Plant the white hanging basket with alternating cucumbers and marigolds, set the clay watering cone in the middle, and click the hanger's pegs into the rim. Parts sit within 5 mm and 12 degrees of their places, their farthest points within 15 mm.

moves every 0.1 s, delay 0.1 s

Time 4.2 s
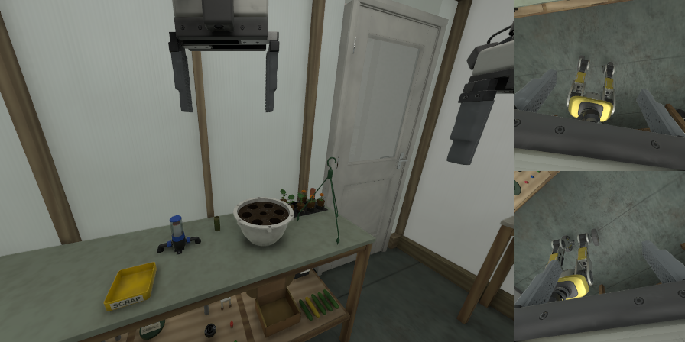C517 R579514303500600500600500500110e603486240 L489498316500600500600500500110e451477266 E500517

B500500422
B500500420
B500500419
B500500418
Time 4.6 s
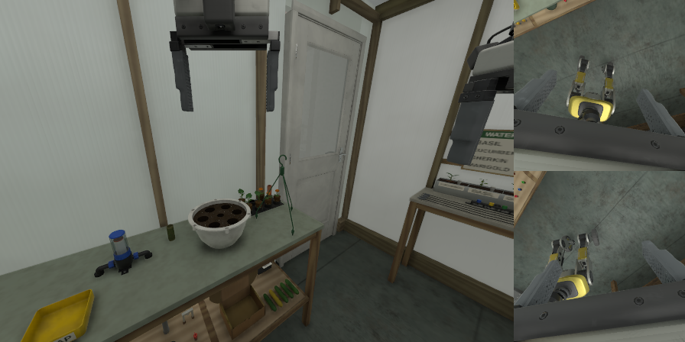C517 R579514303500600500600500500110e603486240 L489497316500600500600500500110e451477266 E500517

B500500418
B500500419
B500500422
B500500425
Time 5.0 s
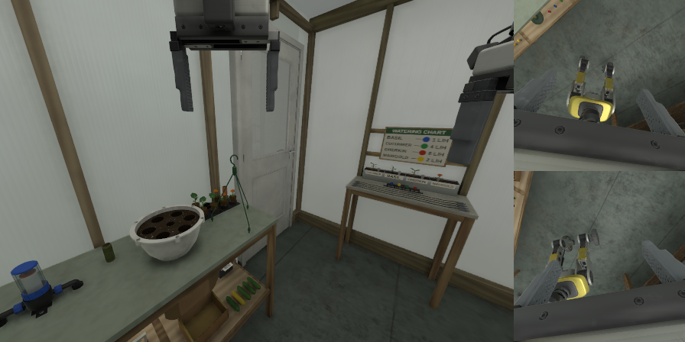C517 R579514303500600500600500500110e603486240 L489497316500600500600500500110e451478266 E500517

B500500429
B500500434
B500500439
L499500500 B500500445
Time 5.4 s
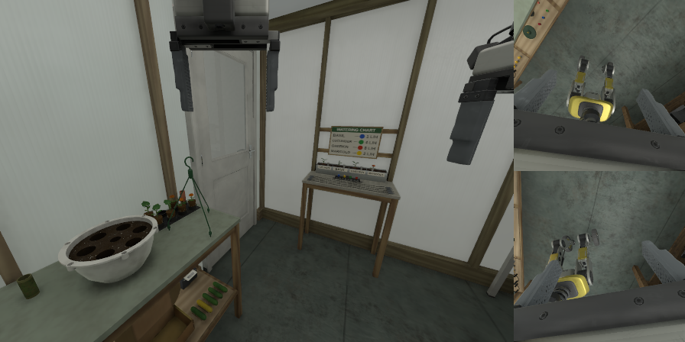C517 R579514303500600500600500500110e603486240 L489497316500600500600500500110e451478266 E500517

B500500452
B500500460
B500500468
L499500500 B500500476
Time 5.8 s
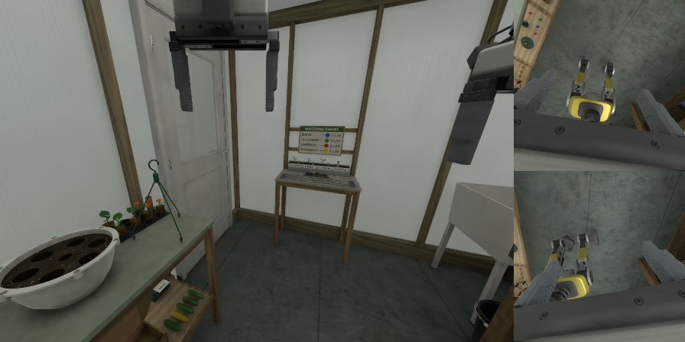C517 R579514303500600500600500500110e603486240 L489497316500600500600500500110e451477266 E500517

R499499501 B500500485
L499500500 B500500493
R499500501 B503500499
B508500502
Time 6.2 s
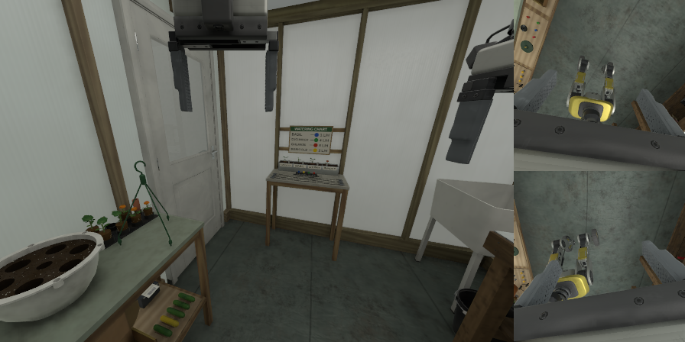C517 R579513303500600500600500500110e603486241 L489497316500600500600500500110e451477266 E500517

B515500505
B522500506
B529500508
B535500509
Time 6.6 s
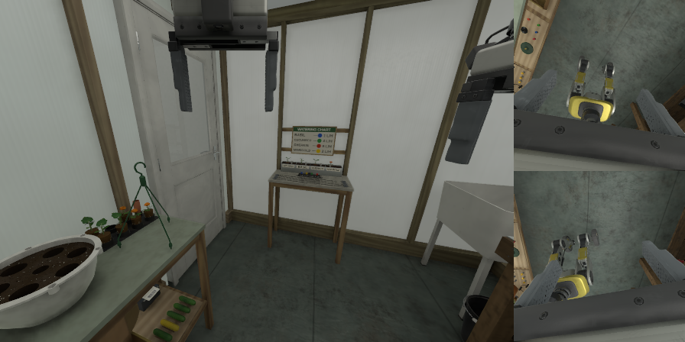C517 R579513303500600500600500500110e603486241 L489497316500600500600500500110e451477266 E500517

B541501511
B547501513
B552501514
B556500515
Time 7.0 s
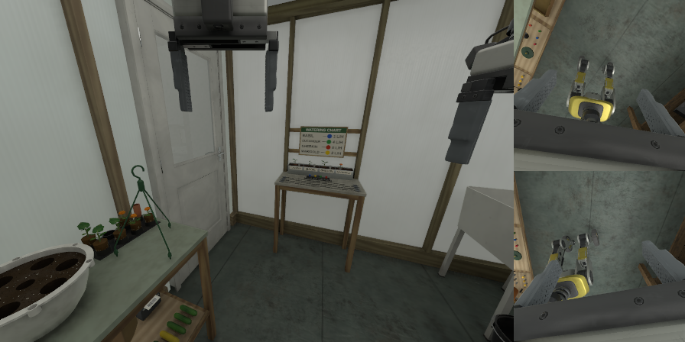C517 R579513303500600500600500500110e603486241 L489497316500600500600500500110e451477266 E500517

B560501516
B564501518
B567501519
B569501519
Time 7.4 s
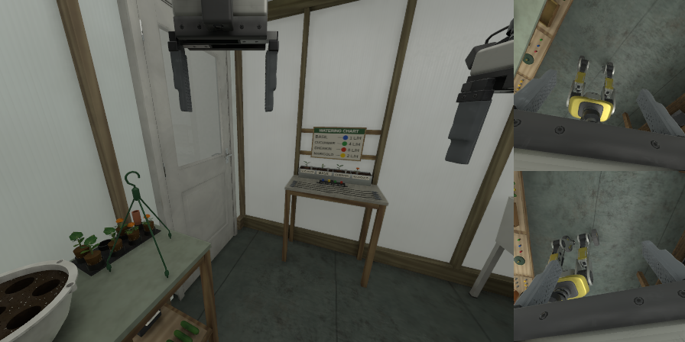C517 R579513303500600500600500500110e603486241 L489497316500600500600500500110e451477266 E500517

B570501519
B572502519
R499500500 L499500500 B572502520
B572501520
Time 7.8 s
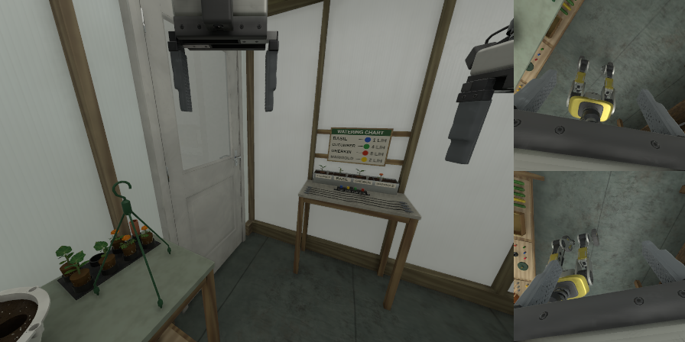C517 R579513303500600500600500500110e603486241 L489497316500600500600500500110e450477266 E500517

B571501520
B570501519
B567501518
B564501517
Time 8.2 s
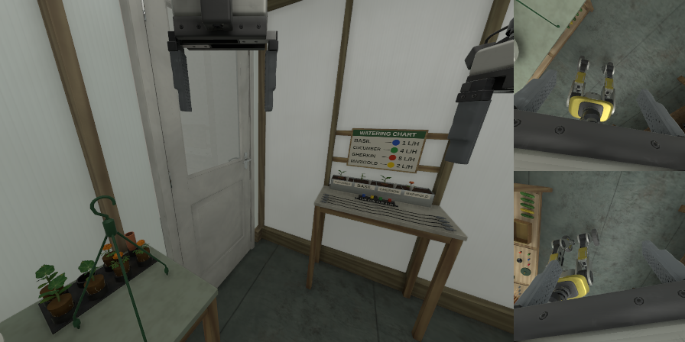C517 R579513303500600500600500500110e603486241 L489497316500600500600500500110e450477266 E500517

B561501517
B557501516
B552501514
B547501513
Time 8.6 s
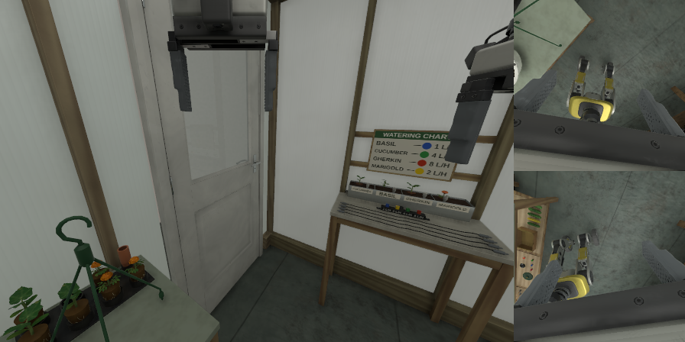C517 R579514303500600500600500500110e603486240 L489497316500600500600500500110e450477266 E500517

B542500512
B536500510
B529500508
B523500506
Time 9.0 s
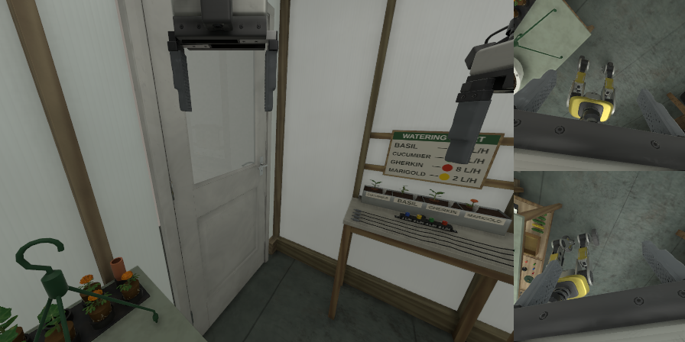C517 R579514303500600500600500500110e603486240 L489497316500600500600500500110e450477266 E500517

R500499498 B517500504
B510500502
hold
hold
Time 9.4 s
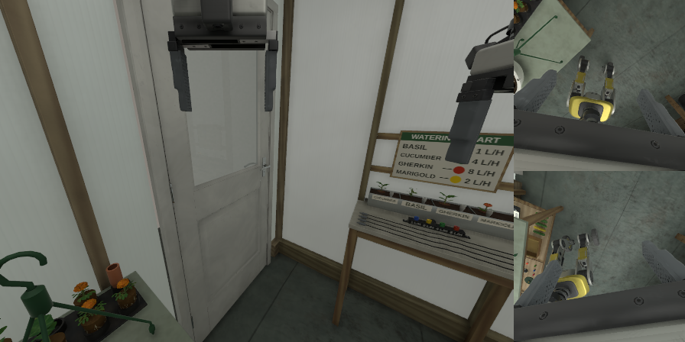C517 R579513303500600500600500500110e603486240 L489497316500600500600500500110e450477266 E500517

hold
hold
hold
hold
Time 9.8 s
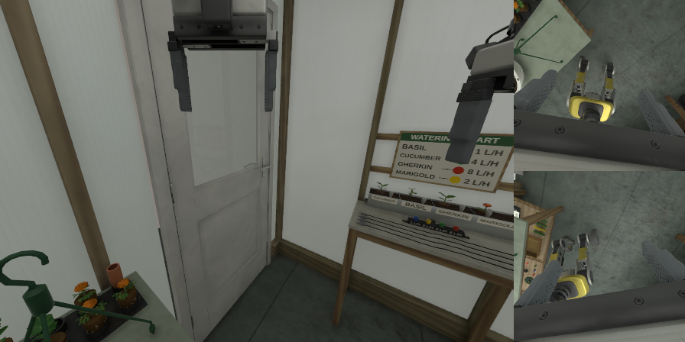C517 R579513303500600500600500500110e603486241 L489497316500600500600500500110e450477266 E500517

hold
E504501
E522508
E551520
E585533
E614544
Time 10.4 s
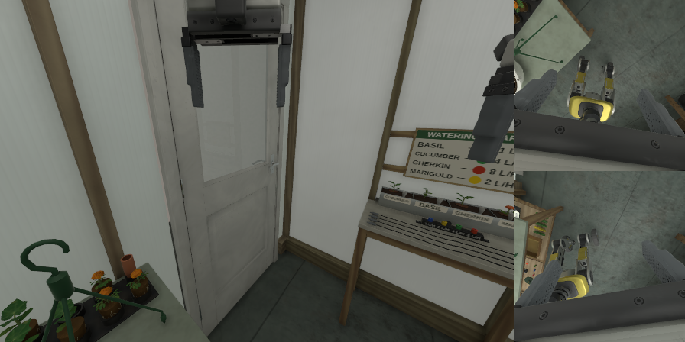C520 R588512293500600500599500487110e604484228 L500496317500600500599500487110e456476272 E507520

E632551
E635552
E623547
E598537
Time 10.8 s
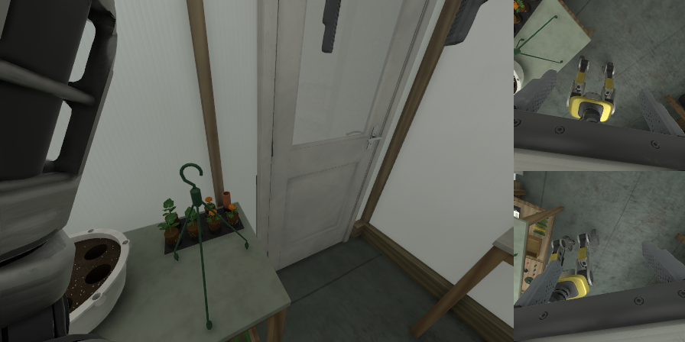C532 R610507238500600500578500437110e589479174 L548491304500600500578500437110e486471289 E539532

E562524
hold
hold
hold
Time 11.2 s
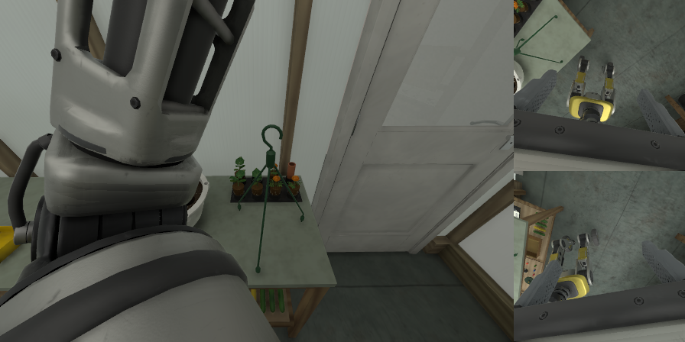C538 R608505208500600500558500418110e572477152 L567489289500600500558500418110e504469291 E555538

hold
hold
hold
L497504504500495500500
L493508510499488500500e488498515
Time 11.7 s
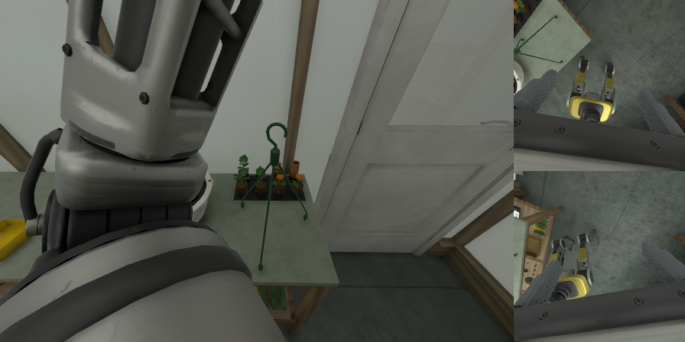C538 R608505207500600500557500418110e571477152 L567489289500600500560500420110e503468292 E555538

L487513517499479500500e482499525
L483519523499472501500e476500529
L480523528498467501500e472501532
L478524531498463501500e471505535
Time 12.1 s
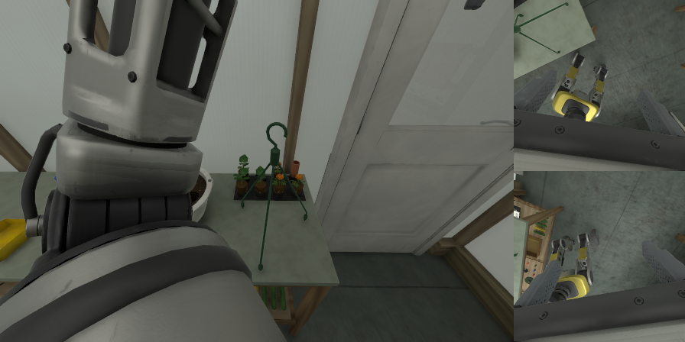C538 R608505207500600500557500418110e571477152 L560497299499600498586500449110e493468304 E555538

L478525532498461501500e471510536
L478526532498461500500e471514534
L478526532498461500500e471517533
L478526531498461500500e472519532
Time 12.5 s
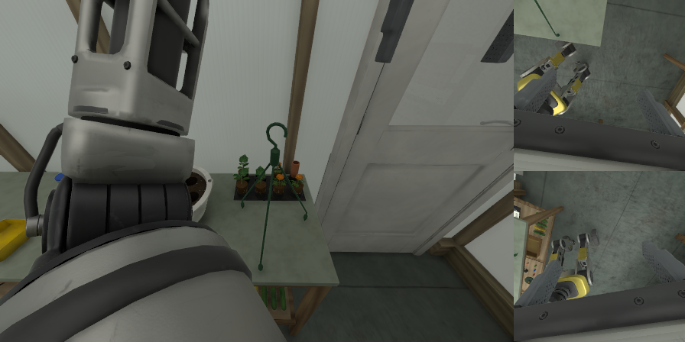C538 R608505207500600500557500418110e571477152 L550508313501600495600499505110e480474319 E555538

L478526531498461500500e472522531
L478526532498460499500e471523527
L478526533498460499500e471525524
L478525532498461499500e472529522
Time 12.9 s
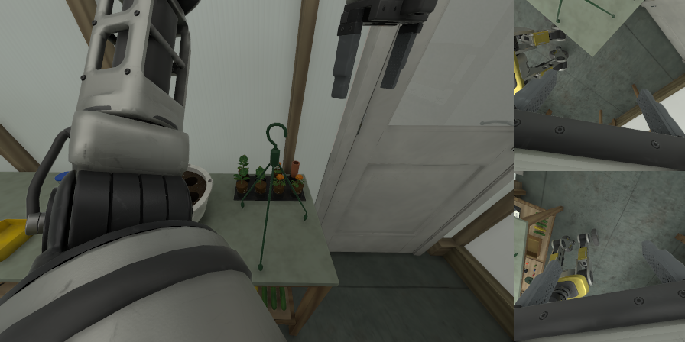C538 R608505207500600500557500418110e571477152 L541520327506600494580499560110e468484331 E555538

L479525532498461499500e473530520
L479526533499461499500e473529516
L478526533500461499500e473529513
L478526533500461498500e474530511
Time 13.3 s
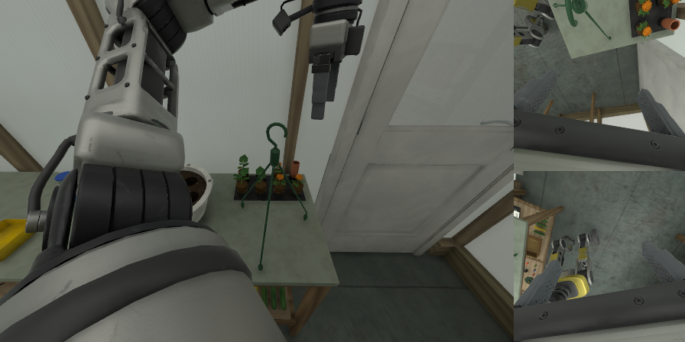C538 R608505207500600500557500418110e571477152 L531531341511599497533499594110e456497339 E555538

L478526533500461498500e476531509
L478526534500461498500e478531507
L478525534500461498500
L478526533500461498500
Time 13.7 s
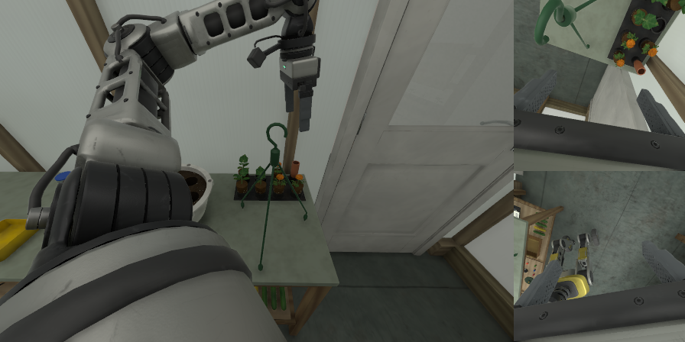C538 R608505207500600500557500418110e571477152 L522543356515599504475500597110e446511342 E555538

L477526533501461499500
L477526534502461499500
L477526534502461499500
L476526533502462499500
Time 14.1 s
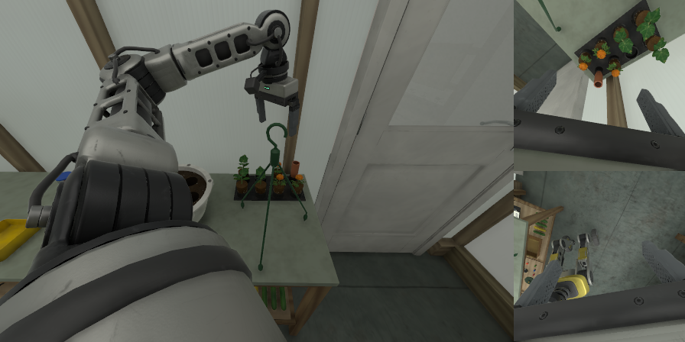C538 R608505207500600500557500418110e571477152 L512554370511598514425499566110e439520342 E555538

L478523530502466499500
L482519525501471499500
L487513518501479499500
L492509511501486499500
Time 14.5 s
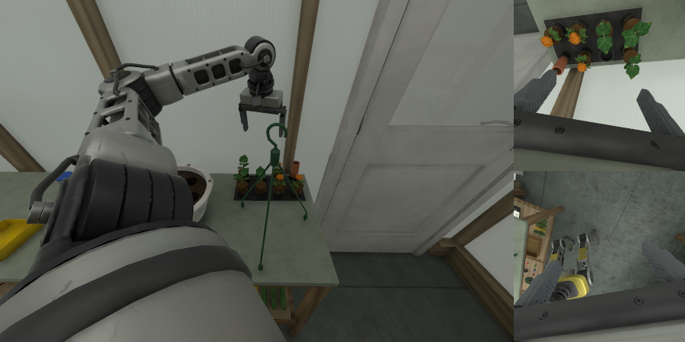C538 R608505207500600500557500418110e571477152 L503563381506598519404500528110e437525341 E555538

L496504505501493500500
hold
hold
hold
hold
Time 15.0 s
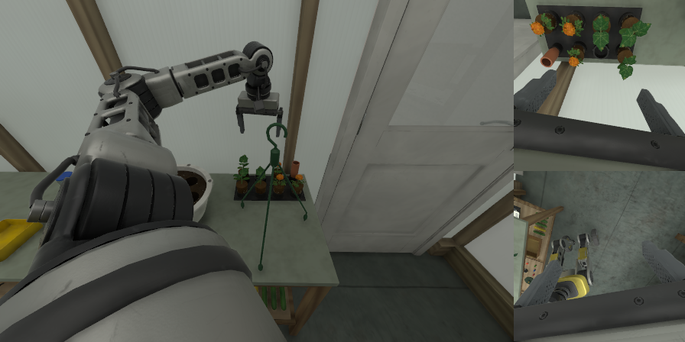C538 R608505207500600500557500418110e571477152 L502564383504598520402500522110e436525341 E555538

L496507499500505500460
L490515497499511500460
L482525495499517500470
L476532494499523500500
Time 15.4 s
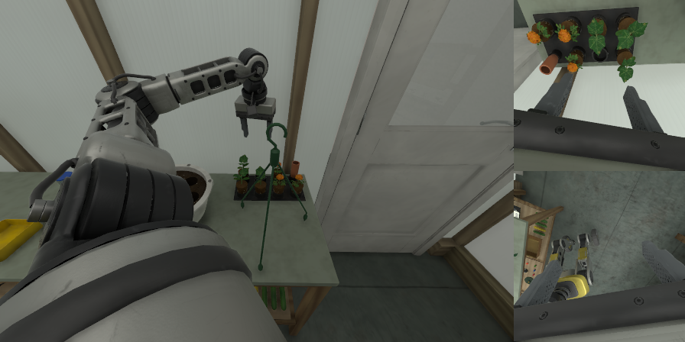C538 R608505207500600500557500418110e571477152 L498570381507598519407500537060e432531339 E555538

L471540493498528501500
L470545492498530501500
L477545493499523501500
L486541496500514501500e486507487
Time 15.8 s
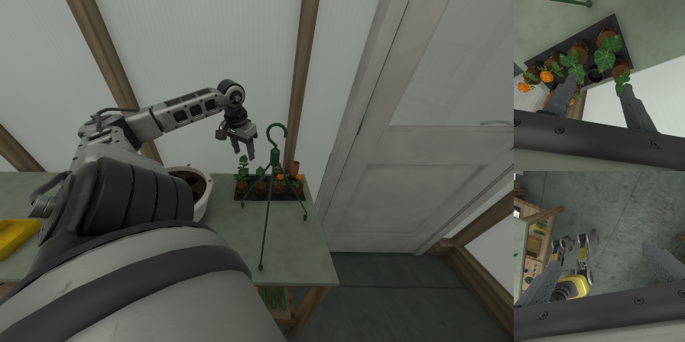C538 R608505207500600500557500418110e571477152 L487589378512598513428500569060e422544330 E555538

L494530498500507500500e494498495
L498519500e498495499
L500509500500500500500e499495500
L500503500
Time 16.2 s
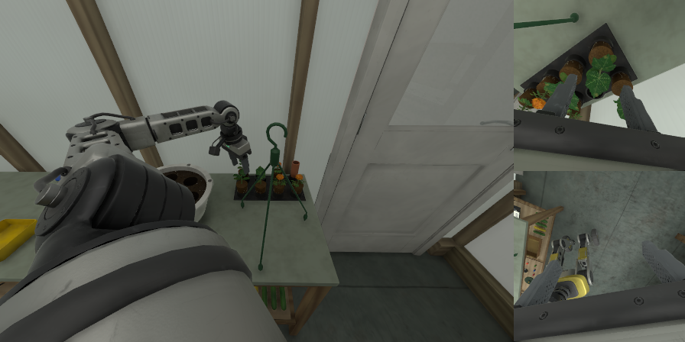C538 R608505207500600500557500418110e571477152 L485598378513598512433500574060e420543329 E555538

hold
hold
L500508500
L500518500
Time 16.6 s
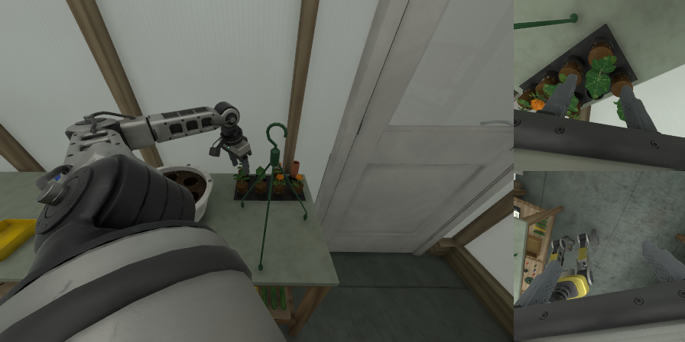C538 R608505207500600500557500418110e571477152 L485599378513598512433500574060e420542329 E555538

L499529500e502493503
L500535500e504487506
L500533499e507487508
L500527500
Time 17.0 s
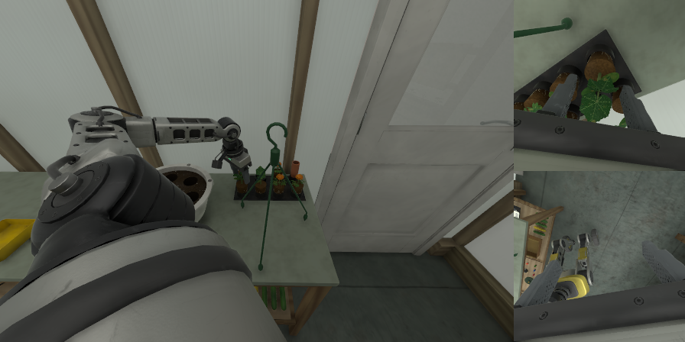C538 R608505207500600500557500418110e571477152 L485613378512599512433500574060e422538331 E555538

L500521500
L500516500
L500508500
hold
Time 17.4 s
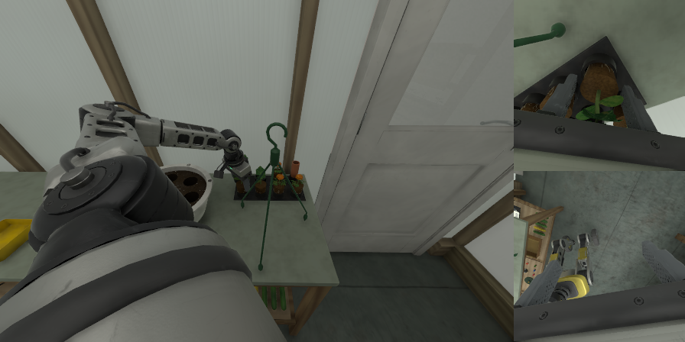C538 R608505207500600500557500418110e571477152 L485620378513598512432500574060e424537333 E555538

hold
L500500500500500500497
L500500500500500500496
hold
L500500500500500500497
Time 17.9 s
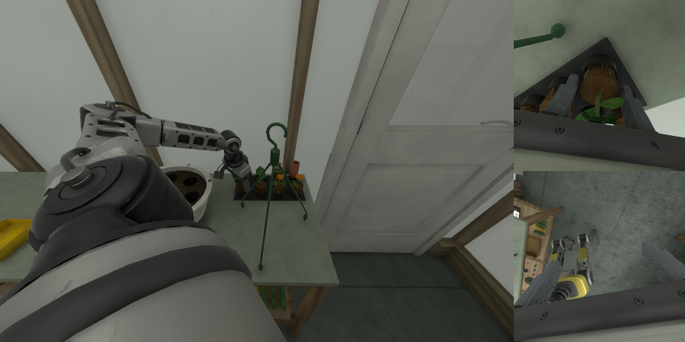C538 R608505207500600500557500418110e571477152 L485620378513598512432500574056e424537333 E555538

hold
L500500500500500500497
hold
L500500500500500500497
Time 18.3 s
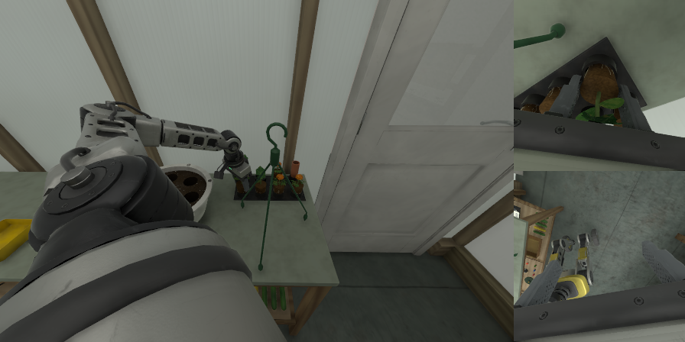C538 R608505207500600500557500418110e571477152 L485620378513598512432500574050e424537333 E555538

hold
L500500500500500500497
hold
hold
L500500500500500500497
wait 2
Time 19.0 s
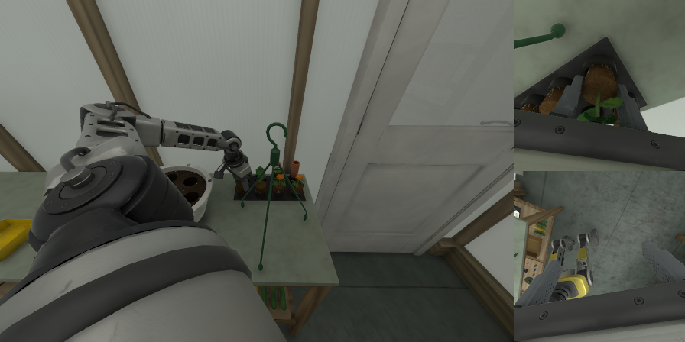C538 R608505207500600500557500418110e571477152 L485620378513598512432500574042e424537333 E555538

L500500500500500500497
hold
hold
L500500500500500500497
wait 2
L500490500
L500479500500500500497
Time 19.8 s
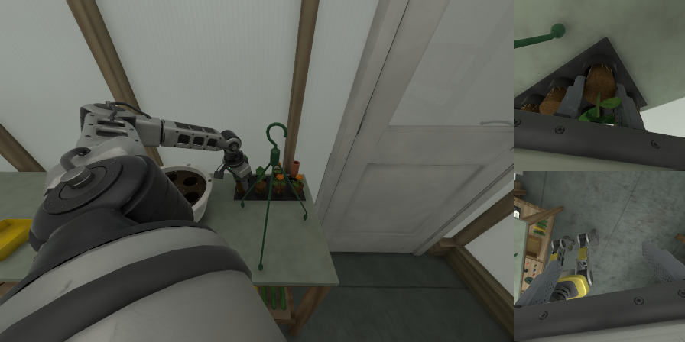C538 R608505207500600500557500418110e571477152 L485618378513598512432500574039e423537333 E555538

L500464500500500500496
L499451500500500500508
L495442499500498500508
L486440497500495500500
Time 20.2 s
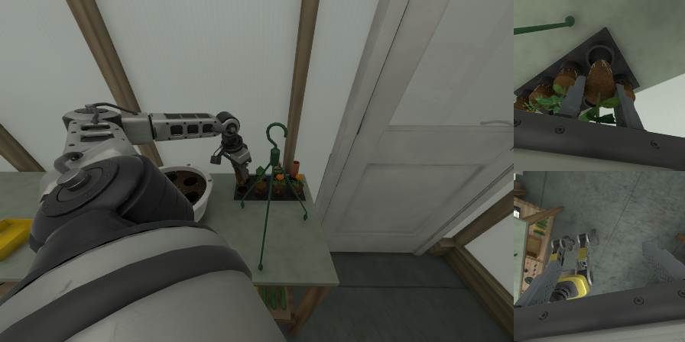C538 R608505207500600500557500418110e571477152 L484599378513598512432500573037e419538329 E555538

L469449495500490500500
L453461493499484500500
L442474491499481500500e476513467
L437483490500479501500e477513464
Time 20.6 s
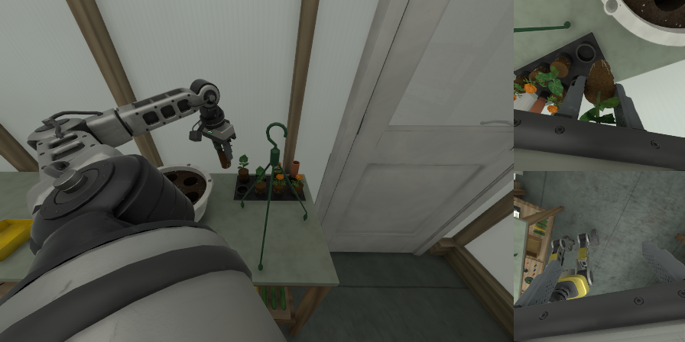C538 R608505207500600500557500418110e571477152 L466581375511598514418500557037e410542318 E555538

L435487489500478501500e479512462
L435487489499478500500e480500462
L435488489499478500500e482490463
L437492490500479501500e485486465
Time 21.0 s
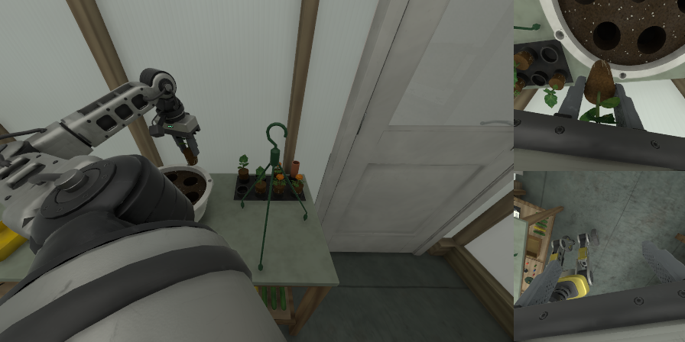C538 R608505207500600500557500418110e571477152 L438575370505598516404501528037e401543301 E555538

L450508492500483501500e489492469
L466524495500489500500e494503477
L483528498500494500500e498507488
L495522499e499506493
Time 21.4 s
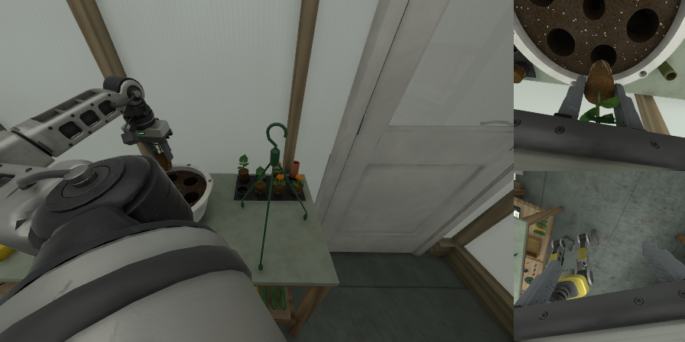C538 R608505207500600500557500418110e571477152 L422582367502599517400501510037e398543291 E555538

L500511499
L501503500
hold
L500500500
L500501500
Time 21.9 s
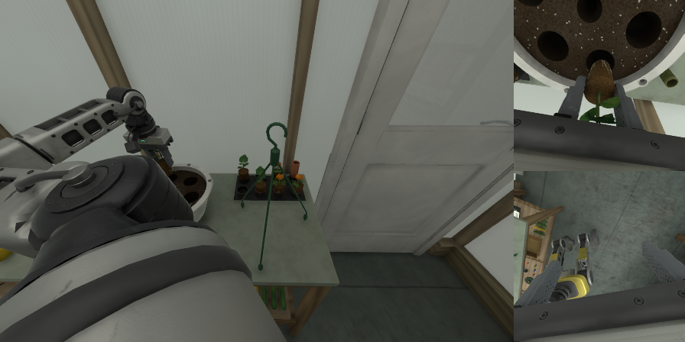C538 R608505207500600500557500418110e571477152 L422585367502598517400500509037e398543291 E555538

L501507500
L502514501
L501519500
L500521500
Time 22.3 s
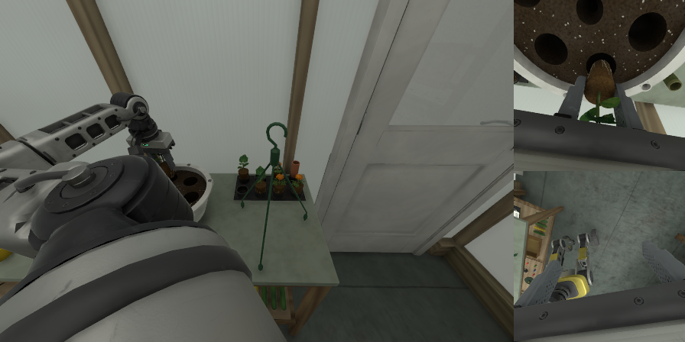C538 R608505207500600500557500418110e571477152 L422590367502599517400500510037e398544290 E555538

L500520500e501508498
L500517500
L500513500
L500510500
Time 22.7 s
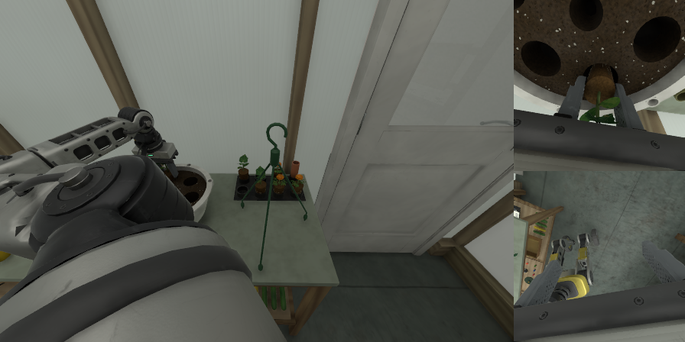C538 R608505207500600500557500418110e571477152 L422598368502599517400500509037e398546290 E555538

hold
L500501500
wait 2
L500500500500500500519
hold
